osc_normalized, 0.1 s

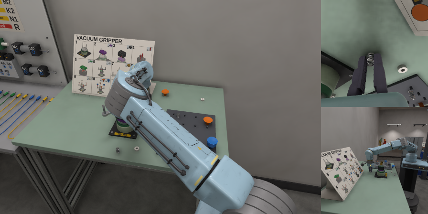R 574 -396 20, 0 0 -100, -24 -97 0, 14. Base. Camera 149 261 651, 35 -70 -62, -89 -46 2

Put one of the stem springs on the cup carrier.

[-0.003, -0.001, -0.003, 0.000, 0.000, 0.000, 0.82, 0.000, 0.000, 0.000]
